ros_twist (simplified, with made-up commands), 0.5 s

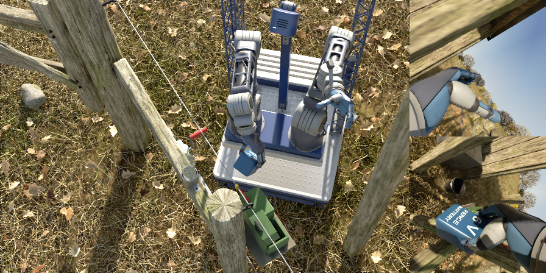R 550 -25 1032, 40 -26 -88, 37 92 -11, 59, tips 13 5 105, 18 77 105, 4 77 105, -10 77 102. L 493 225 1357, 83 -33 45, -33 -94 -8, 81, tips 13 10 103, 18 -89 104, 3 -89 105, -11 -90 102. Camera 1373 213 2888, -42 -20 -89, -27 96 -9

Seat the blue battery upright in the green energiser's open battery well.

right_twist: {linear: {x: 0.098, y: 0.207, z: 0.007}, angular: {x: -0.16, y: -0.22, z: -0.23}}
right_gripper: {position: 0.045}
right_thumb: {thumb_x: 0.000, thumb_y: 0.000, thumb_z: 0.000}
right_index: {index_x: 0.000, index_y: 0.000, index_z: 0.000}
right_middle: {middle_x: 0.000, middle_y: 0.000, middle_z: 0.000}
right_ring: {ring_x: 0.000, ring_y: 0.000, ring_z: 0.000}
left_twist: {linear: {x: 0.000, y: 0.000, z: 0.000}, angular: {x: 0.00, y: 0.00, z: 0.00}}
left_gripper: {position: 0.081}
left_thumb: {thumb_x: 0.000, thumb_y: 0.000, thumb_z: 0.000}
left_index: {index_x: 0.000, index_y: 0.000, index_z: 0.000}
left_middle: {middle_x: 0.000, middle_y: 0.000, middle_z: 0.000}
left_ring: {ring_x: 0.000, ring_y: 0.000, ring_z: 0.000}
